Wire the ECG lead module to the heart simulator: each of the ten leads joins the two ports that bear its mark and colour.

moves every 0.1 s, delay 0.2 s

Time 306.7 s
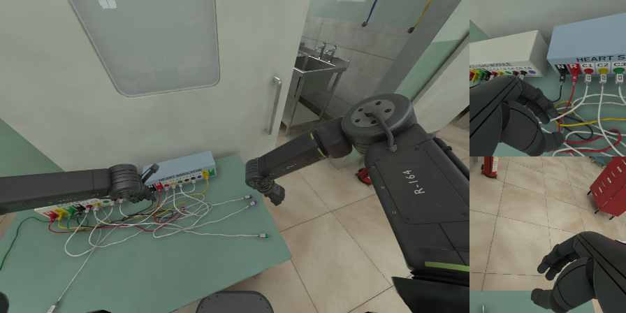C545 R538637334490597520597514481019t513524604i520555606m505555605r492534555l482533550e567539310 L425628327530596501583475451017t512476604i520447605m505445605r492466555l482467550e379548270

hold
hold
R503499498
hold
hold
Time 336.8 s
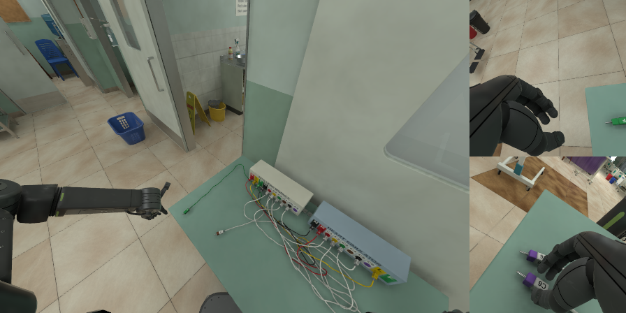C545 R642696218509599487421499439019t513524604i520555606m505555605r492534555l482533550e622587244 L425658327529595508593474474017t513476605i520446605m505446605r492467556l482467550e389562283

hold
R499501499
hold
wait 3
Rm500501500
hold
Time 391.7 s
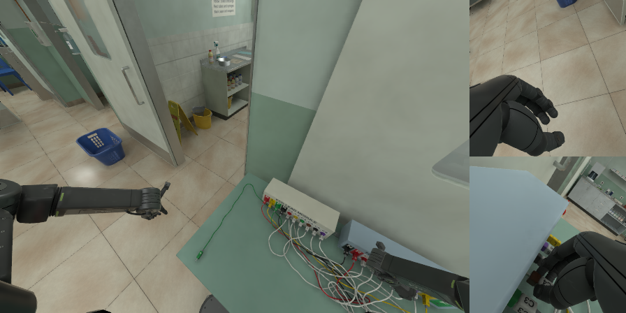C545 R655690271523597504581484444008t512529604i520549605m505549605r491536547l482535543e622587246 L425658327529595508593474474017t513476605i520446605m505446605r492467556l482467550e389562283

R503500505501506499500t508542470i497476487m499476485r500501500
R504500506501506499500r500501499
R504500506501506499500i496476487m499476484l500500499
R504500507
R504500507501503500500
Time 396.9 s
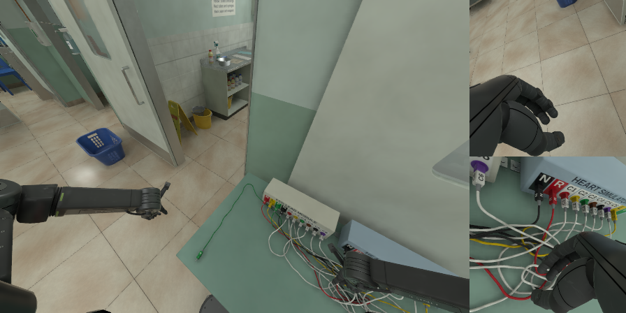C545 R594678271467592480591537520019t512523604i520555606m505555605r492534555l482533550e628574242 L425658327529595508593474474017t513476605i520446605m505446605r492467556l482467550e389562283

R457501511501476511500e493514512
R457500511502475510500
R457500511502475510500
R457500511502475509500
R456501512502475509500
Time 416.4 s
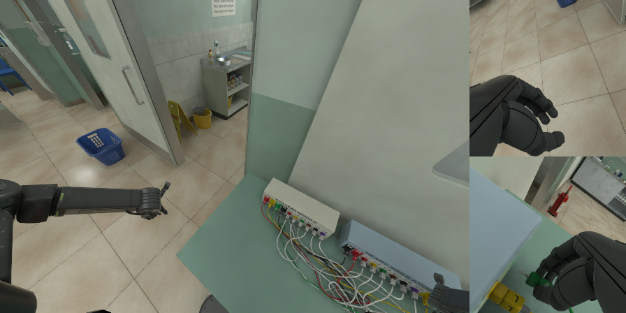C545 R679690248513599511580496440008t512528604i520548605m506549605r491536547l482535543e625581242 L425658327529595508593474474017t513476605i520446605m505446605r492467556l482467550e389562283

hold
hold
hold
hold
R500500501500501500500t504522491i498489495m499491495
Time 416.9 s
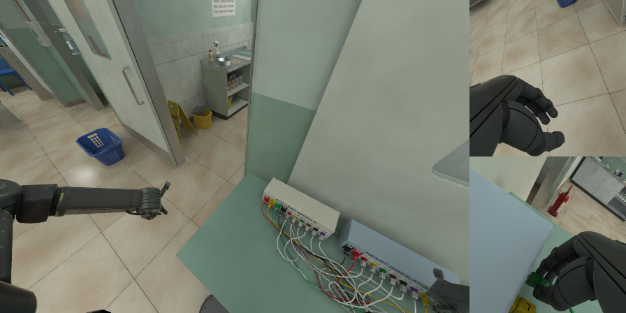C545 R681690250513599510579496439008t512528604i520548605m506549605r491536547l482535543e624583244 L425658327529595508593474474017t513476605i520446605m505446605r492467556l482467550e389562283

R500500501500503500500t506535480i496482491m498484491r500500501
R501499503500505500500t508543470i495476487m498479487
R502499504500507499500i494476487m498479487
R503499506500507499500t509543469m496477486r500500499
R503500506501506500500i494475486m498477486
R503500507501505500500
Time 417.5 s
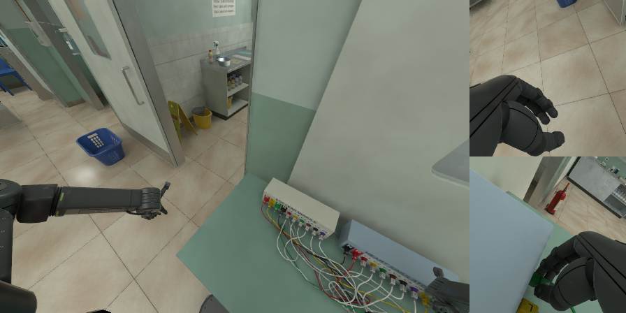C545 R682690251514599509576496435006t511530603i520548605m505549605r491536548l482535543e623585245 L425658328529595508593474474017t513476605i520446605m505446605r492467556l482467550e389562283

R503500507501504500500
R504500507
R504500508
R504500507
hold
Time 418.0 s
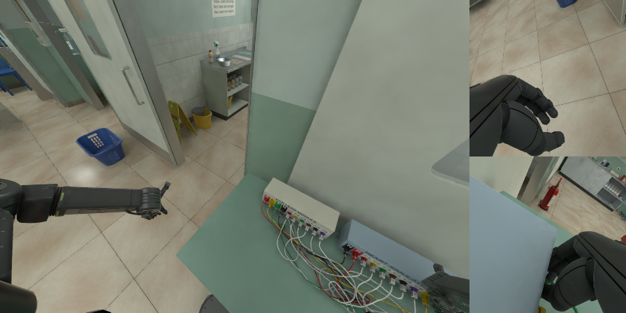C545 R683690253514599509572496431006t510530603i520548605m505549605r491536547l482535543e622586246 L425658328529595508593474474017t513476605i520446605m505446605r492467556l482467550e389562284

hold
hold
R502500507500502500500t512542470
R502500509500504500500
R501501510501505500500
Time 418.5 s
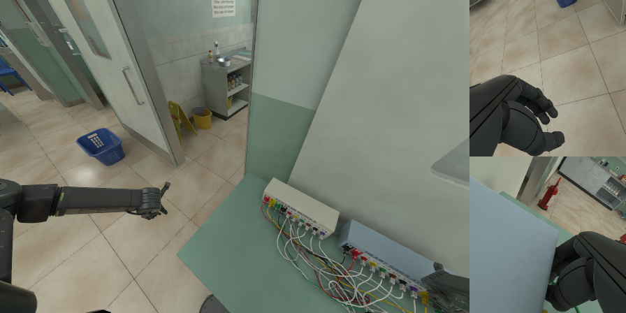C545 R683690254514599509572496430006t508530603i520547605m505550605r491536547l482535543e622587247 L425658328529595508593474474017t513476605i520446605m505446605r492467556l482467550e389562284

R499501508501505500500
R499501508
R498501508501503500500
hold
hold
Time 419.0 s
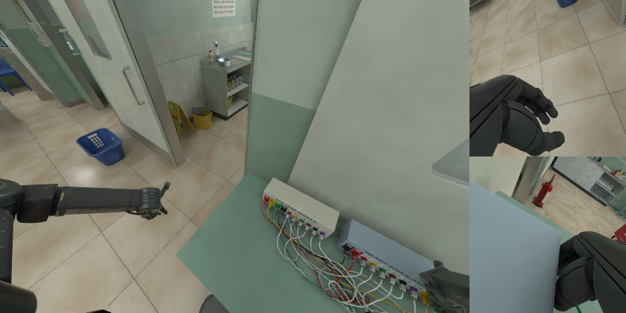C545 R683690255515599507567495426006t508531603i521548605m505551606r491536547l482535543e621588248 L425658328529595508593474474017t513476605i520446605m505446605r492467556l482467550e389562284

hold
hold
R499501505t506524489i497486494m500486493
R499501502501499500500t500499500i500499500m500499500
R500501499501496500500i500501500m500501500
R500501497501493500500t500498500i499501500
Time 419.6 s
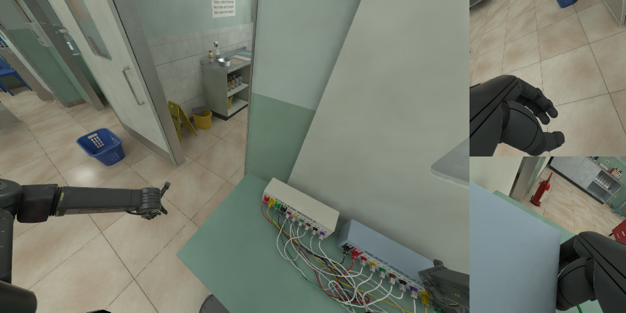C545 R683690255515599507566495425006t508532603i521549606m506552606r491536547l482535543e621589249 L425658328529595509593474474017t513476605i520446605m505446605r492467556l482467550e389562284

R500501496500491500500t501498500i499501499m499501499
R499499496500490500500t501497500i499501499m499501499
R498496495500491500500t503493501i499505499m500504499r500500502l500499502
R497491494500492500500t504494501r500499503
R491483487500493500500t504496501i500503500m501500500r500499506l501498505
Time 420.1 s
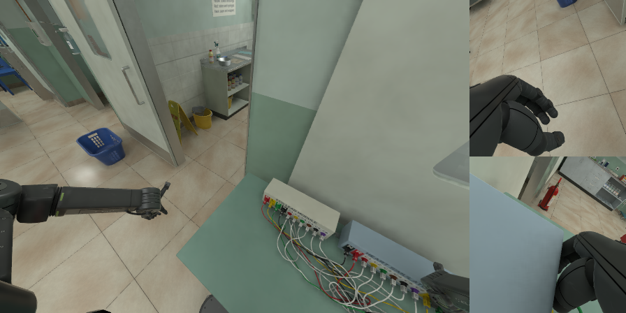C545 R683690253514599509573495431013t508528603i521552605m504555606r491536547l482535543e622587246 L425658327529595508593474474017t513476605i520446605m505446605r492467556l482467550e389562283

R485474479500493500500r500499505l500499503
R476468467l500500503
R470467461501496501500t501500501l500500501
R472473464r500500502l500500501
R478480472l500500501
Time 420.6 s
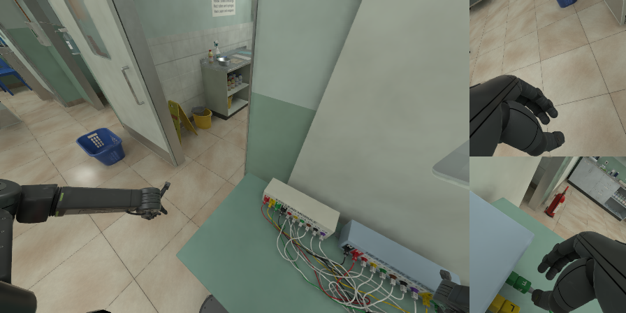C545 R678683246514599510579495438020t512523604i520556605m505555605r492534553l482534548e627575241 L425658327529595508593474474017t513476605i520446605m505446605r492467556l482467550e388562283

R486488482
hold
Rl501500501
hold
hold
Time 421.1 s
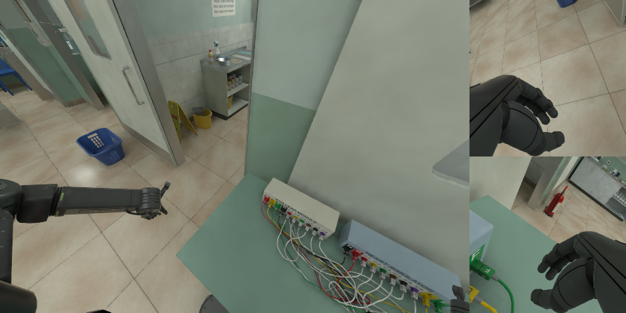C545 R672676238513599511579496439020t512523605i520556605m505555605r492534555l481534549e630563237 L425658327529595508593474474017t513476605i520446605m505446605r492467556l482467550e389562283

R497496496t500498500i500502500m500503500l500499501 Lt500503500i500497500m500497500
R494491492t500492500i500508500m500508500 Lt500508500i500491500m500491500
R489483484t500487500i500513500m500513500 Lt500514500i500486500m500486500
R483474476t500483500i500517500m500517500 Lt500517500i500483500m500483500
R475463467t500481500i500518500m500518500 Lt500519500i500482500m500482500
R470455460t500481500i500518500m500518500 Lt500519500i500481500m500482500
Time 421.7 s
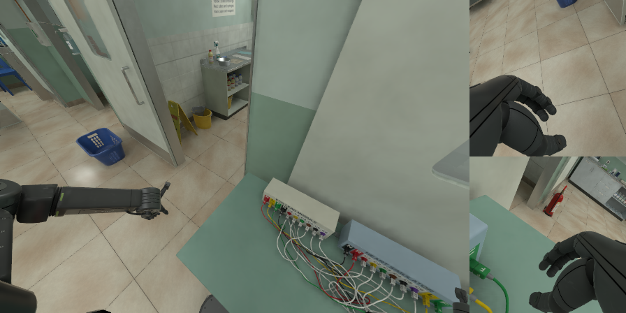C545 R670675236513599511579496439033t512517605i520562605m505562605r492534555l482533550e631561236 L425658327529595508593474474031t513482605i520439605m505438605r492467556l482467550e389562283

R469454459500500500500t500483498i499513499m500517499e499454487 Lt500518498i500484499m500483500
R472458463i499509499m500511500e497458486 Lt500511498
R479468472i500505499e496468482 Li500495499
R485479480e496479481
R491488488i500501500e497488484
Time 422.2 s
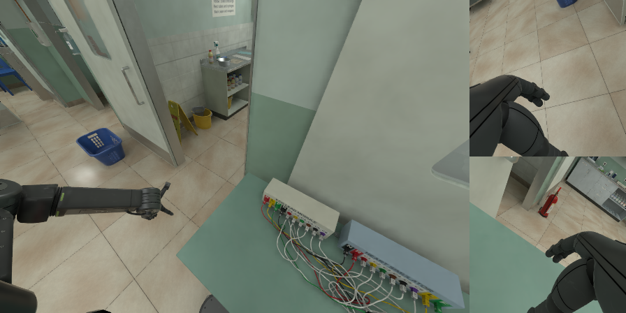C545 R661660223513599511580496440081t512491604i520586605m505588605r492534555l482533550e631545232 L425658327529595508593474474080t513508604i520413605m505412605r492467556l482467550e389562283

Re498495489
hold
hold
hold
hold
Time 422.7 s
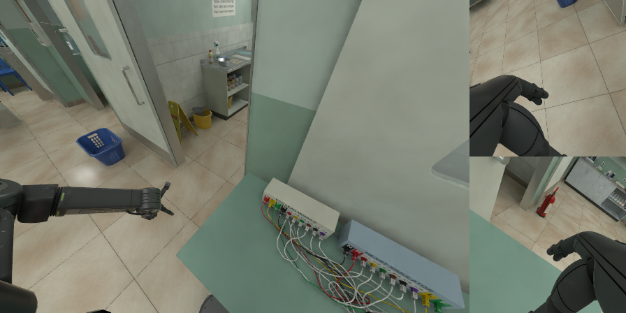C545 R657654218513599511579496439081t512489603i520589604m505590606r492534555l482533550e630539226 L425658328529595508593474474080t513510603i520411604m505411605r492467556l482467550e389562283

hold
hold
hold
hold
hold
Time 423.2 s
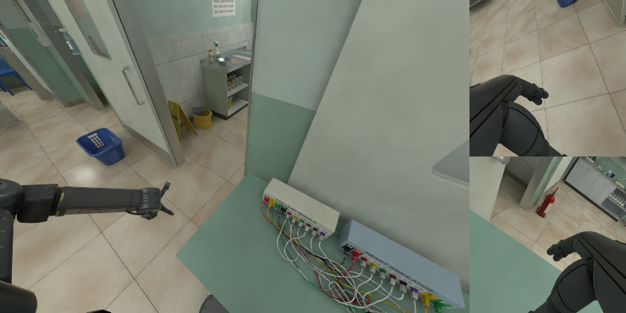C545 R657654218513599511579496439081t512489603i520589604m505590606r492534555l482533550e630539226 L425658328529595508593474474080t513510603i520411604m505411605r492467556l482467550e389562283

hold
hold
hold
hold
hold
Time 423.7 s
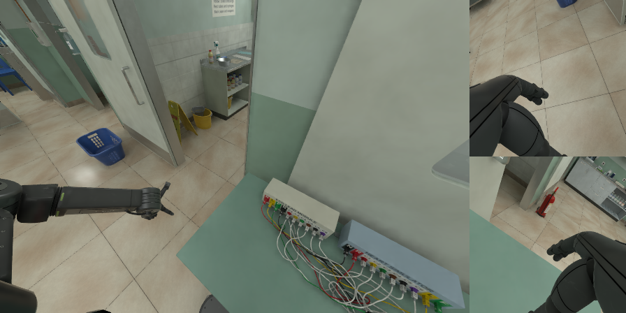C545 R657654218513599511579496439081t512489603i520589604m505590606r492534555l482533550e630539226 L425658328529595508593474474080t513510603i520411604m505411605r492467556l482467550e389562283

done
